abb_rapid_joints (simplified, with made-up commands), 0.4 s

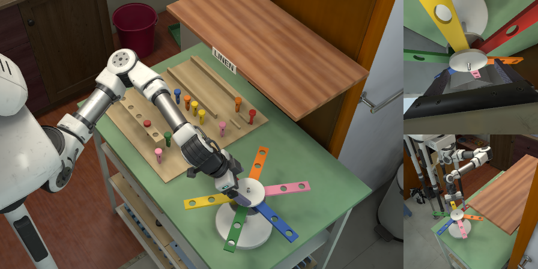R joints -24 107 83 121 106 75 -73, 666 -320 211, 50 -30 -81, 50 87 -1, 103. Torso joints 632. Camera 84 -879 1411, 39 50 -77, 80 -60 1
MoveAbsJ [-24.0,106.5,83.1,121.0,106.3,74.6,-73.3], v10, fine, tool0;
g_MoveTo 103.4;
Set_torso [632.1];

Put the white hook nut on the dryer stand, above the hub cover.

MoveAbsJ [-39.2,105.4,76.1,126.4,96.1,76.4,-65.3], v300, fine, tool0;
g_MoveTo 49.0;
